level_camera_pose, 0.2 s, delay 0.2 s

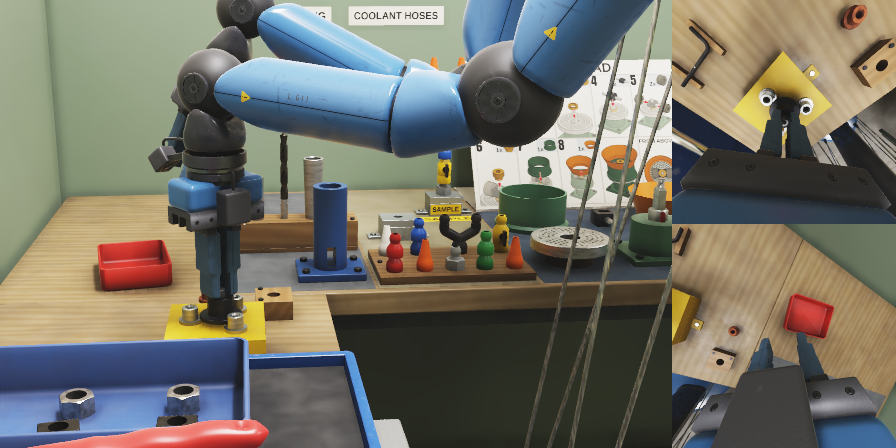R -206 253 1217, -40 91 2, -63 -29 72, 37. L -132 341 984, 0 100 0, 77 0 63, 12. Base. Camera 438, 0 27 96, 100 0 0
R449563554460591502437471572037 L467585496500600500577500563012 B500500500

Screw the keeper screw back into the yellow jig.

L467585496500600500596500473000
